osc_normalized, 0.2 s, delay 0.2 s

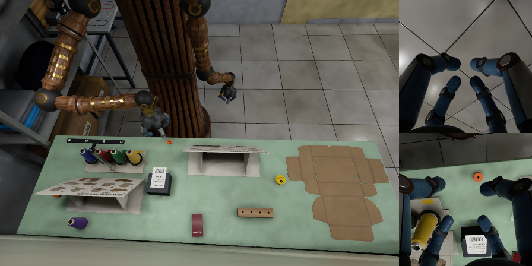R 416 12 937, -1 -1 -100, 77 64 -1, 83, tips 0 -57 179, 45 0 179, 0 46 179, -46 0 179. L -178 442 425, 0 0 -100, 0 -100 0, 30, tips 0 24 178, 25 0 179, 0 -25 179, -25 0 179. Base. Camera 973 334 1975, -46 -7 -89, -6 100 -5

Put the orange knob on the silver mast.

[0.009, 0.060, -0.057, 0.000, 0.002, 0.030, 0.47, 0.000, 0.052, 0.000, 0.000, 0.000, 0.000, 0.000, 0.000, 0.000, 0.000, 0.000, 0.000, 0.000, 0.003, -0.003, 0.000, 0.000, 0.000, 0.69, 0.000, 0.000, 0.000, 0.000, 0.000, 0.000, 0.000, 0.000, 0.000, 0.000, 0.000, 0.000, 0.000, 0.000, 0.000]
